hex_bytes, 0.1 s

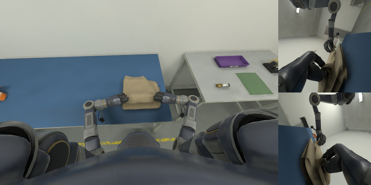R 126 629 306, -65 60 47, -75 -60 -27, 0, tips 16 44 123, 21 59 127, 2 58 126, -13 50 121, -27 51 109. L -99 629 296, 59 59 55, -77 61 18, 1, tips 13 -44 121, 16 -60 125, 4 -60 126, -13 -53 121, -28 -54 109. Base. Head -3 60. Camera 905, 0 87 49, 100 0 0

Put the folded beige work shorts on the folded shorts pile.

85B8057D7800800800FFF80080080080080080080080080080080080080080080085E7FF7E1800800800FFF800800800800800800800800800800800800800800800800800800800800
